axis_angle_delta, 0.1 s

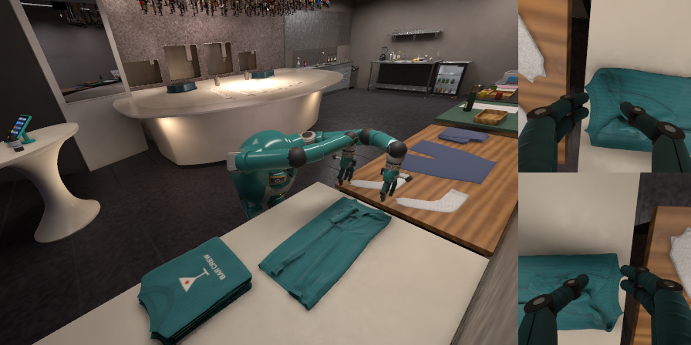R 381 238 130, 0 0 -100, -24 97 0, 44, tips 0 -31 145, 12 30 146, -12 30 147. L 586 286 131, -1 1 -100, 24 -97 -1, 44, tips 0 31 145, 12 -30 147, -12 -30 146. Base. Camera 1093 -643 788, -77 41 -48, 50 86 -6

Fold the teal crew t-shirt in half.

right position: 0.3 0.4 -0.8; rotation: -0.24 0.02 -0.97 1.0; thumb: 0.0 0.0 0.0; index: 0.0 0.0 0.0; middle: 0.0 0.0 0.0
left position: 0.3 0.4 -0.8; rotation: -0.99 0.11 -0.01 0.3; gripper: 4.4; thumb: 0.0 0.0 0.0; index: 0.0 0.0 0.0; middle: 0.0 0.0 0.0
base: 0.0 0.0 0.0
